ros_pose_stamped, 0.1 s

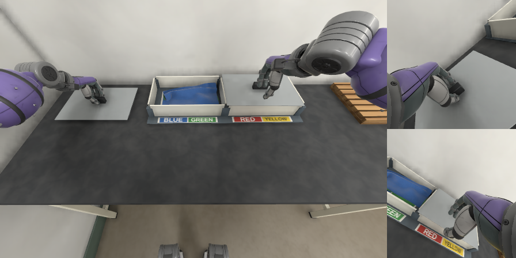R 539 -220 167, 8 0 -100, 100 1 8, 35, tips 15 22 124, 22 72 125, 4 72 125, -12 73 121. L 646 411 26, 2 -1 -100, -99 14 -2, 12, tips 19 -30 125, 27 -58 125, 4 -55 125, -12 -53 122. Base. Head 0 54. Camera 169 0 471, 58 0 -81, 0 -100 0
right_pose: {position: {x: 0.5395, y: -0.2200, z: 0.1673}, orientation: {x: 0.705, y: 0.709, z: 0.027, w: 0.028}}
right_gripper: {position: 0.0355}
right_thumb: {thumb_x: 0.0147, thumb_y: 0.0218, thumb_z: 0.1240}
right_index: {index_x: 0.0215, index_y: 0.0725, index_z: 0.1255}
right_middle: {middle_x: 0.0039, middle_y: 0.0721, middle_z: 0.1253}
right_ring: {ring_x: -0.0121, ring_y: 0.0727, ring_z: 0.1214}
left_pose: {position: {x: 0.6462, y: 0.4108, z: 0.0263}, orientation: {x: -0.656, y: 0.754, z: -0.010, w: 0.007}}
left_gripper: {position: 0.0116}
left_thumb: {thumb_x: 0.0185, thumb_y: -0.0298, thumb_z: 0.1246}
left_index: {index_x: 0.0265, index_y: -0.0575, index_z: 0.1252}
left_middle: {middle_x: 0.0036, middle_y: -0.0552, middle_z: 0.1247}
left_ring: {ring_x: -0.0124, ring_y: -0.0531, ring_z: 0.1215}
base: {forward: 0.0000, left: 0.0000, turn_left: 0.000}
head: {pan: 0.001, tilt: 0.949}

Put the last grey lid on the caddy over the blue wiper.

right_pose: {position: {x: 0.5392, y: -0.2198, z: 0.1674}, orientation: {x: 0.705, y: 0.709, z: 0.028, w: 0.028}}
right_gripper: {position: 0.0357}
right_thumb: {thumb_x: 0.0146, thumb_y: 0.0218, thumb_z: 0.1240}
right_index: {index_x: 0.0215, index_y: 0.0730, index_z: 0.1257}
right_ring: {ring_x: -0.0121, ring_y: 0.0720, ring_z: 0.1213}
left_pose: {position: {x: 0.6463, y: 0.4108, z: 0.0413}, orientation: {x: -0.656, y: 0.754, z: -0.011, w: 0.008}}
left_gripper: {position: 0.0000}
left_thumb: {thumb_x: 0.0192, thumb_y: -0.0675, thumb_z: 0.1067}
left_index: {index_x: 0.0201, index_y: -0.0375, index_z: 0.1161}
left_middle: {middle_x: 0.0044, middle_y: -0.0456, middle_z: 0.1200}
left_ring: {ring_x: -0.0119, ring_y: -0.0481, ring_z: 0.1189}
base: {forward: 0.0000, left: -0.0001, turn_left: 0.000}
